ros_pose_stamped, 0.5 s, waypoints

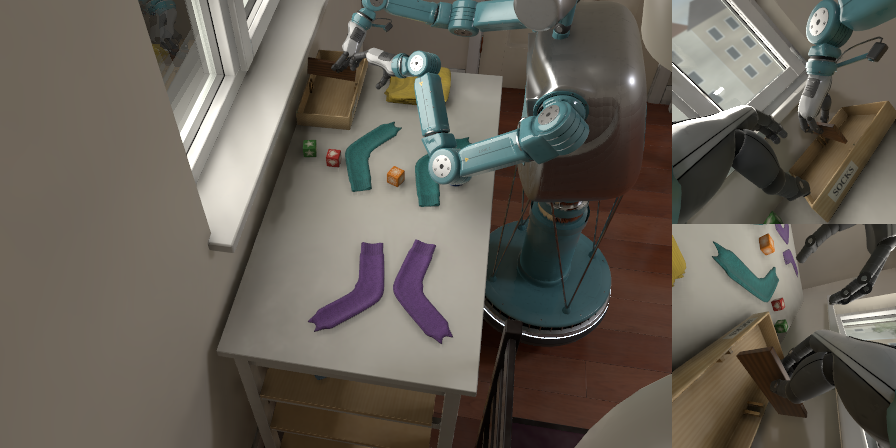R 712 -213 116, 55 4 -83, 1 100 5, 5, tips 15 37 124, 21 56 126, 4 58 125. L 600 -98 182, 46 -20 -87, -80 32 -50, 72, tips 15 -3 124, 21 -90 125, 4 -90 125. Base. Camera 309 1461 1423, 17 -62 -77, -98 -19 -6
right_pose: {position: {x: 0.7117, y: -0.2134, z: 0.1159}, orientation: {x: 0.011, y: 0.957, z: 0.022, w: 0.289}}
right_gripper: {position: 0.0048}
right_thumb: {thumb_x: 0.0154, thumb_y: 0.0371, thumb_z: 0.1240}
right_index: {index_x: 0.0211, index_y: 0.0562, index_z: 0.1257}
right_middle: {middle_x: 0.0036, middle_y: 0.0576, middle_z: 0.1248}
left_pose: {position: {x: 0.6004, y: -0.0981, z: 0.1822}, orientation: {x: -0.540, y: 0.801, z: -0.218, w: 0.138}}
left_gripper: {position: 0.0719}
left_thumb: {thumb_x: 0.0150, thumb_y: -0.0033, thumb_z: 0.1245}
left_index: {index_x: 0.0212, index_y: -0.0899, index_z: 0.1253}
left_middle: {middle_x: 0.0039, middle_y: -0.0904, middle_z: 0.1255}
base: {forward: 0.0000, left: 0.0000, turn_left: 0.000}

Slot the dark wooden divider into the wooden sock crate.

right_pose: {position: {x: 0.7154, y: -0.2169, z: 0.1112}, orientation: {x: 0.010, y: 0.957, z: 0.018, w: 0.290}}
right_gripper: {position: 0.0000}
right_thumb: {thumb_x: 0.0164, thumb_y: 0.0541, thumb_z: 0.1180}
right_index: {index_x: 0.0201, index_y: 0.0422, index_z: 0.1207}
right_middle: {middle_x: 0.0040, middle_y: 0.0520, middle_z: 0.1221}
left_pose: {position: {x: 0.5996, y: -0.1049, z: 0.1799}, orientation: {x: -0.569, y: 0.785, z: -0.199, w: 0.145}}
left_gripper: {position: 0.0721}
left_thumb: {thumb_x: 0.0150, thumb_y: -0.0031, thumb_z: 0.1245}
left_index: {index_x: 0.0212, index_y: -0.0901, index_z: 0.1253}
left_middle: {middle_x: 0.0040, middle_y: -0.0906, middle_z: 0.1255}
base: {forward: 0.0000, left: 0.0001, turn_left: 0.000}
